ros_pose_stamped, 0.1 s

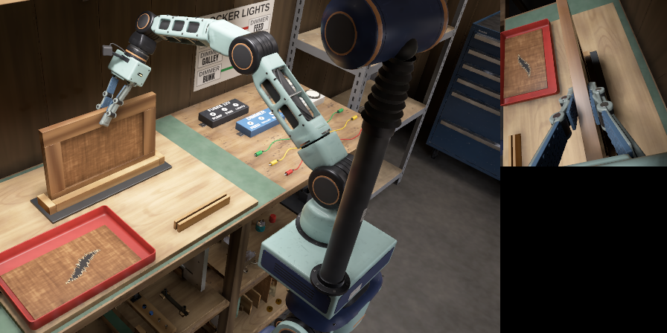R 671 199 255, 0 59 -81, 100 0 -1, 18. Base. Camera -397 898 1026, 49 -64 -58, -73 -67 12
pose: {position: {x: 0.6709, y: 0.1990, z: 0.2550}, orientation: {x: -0.674, y: -0.670, z: -0.219, w: 0.222}}
gripper: {position: 0.0183}
base: {forward: 0.0000, left: 0.0000, turn_left: 0.000}

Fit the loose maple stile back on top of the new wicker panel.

pose: {position: {x: 0.6708, y: 0.1990, z: 0.2524}, orientation: {x: -0.675, y: -0.669, z: -0.216, w: 0.224}}
gripper: {position: 0.0004}
base: {forward: -0.0001, left: 0.0002, turn_left: 0.000}
